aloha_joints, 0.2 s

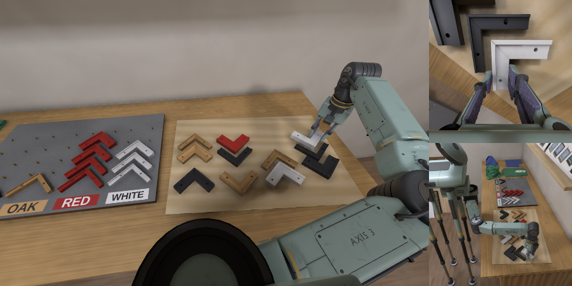R joints 86 93 -84 71 -89 96 -144, 626 -479 36, 0 0 -100, 77 64 0, 29. Torso joints 621. Base. Head -8 50. Camera 232 -11 526, 64 -9 -77, -14 -99 0
[1.497, 1.624, -1.473, 1.240, -1.549, 1.679, -2.518, 0.24, 0.621, 0.000, 0.000, 0.000, -0.141, 0.872]

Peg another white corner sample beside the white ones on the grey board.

[1.491, 1.654, -1.454, 1.224, -1.527, 1.707, -2.523, 0.18, 0.621, 0.000, 0.000, 0.000, -0.139, 0.871]
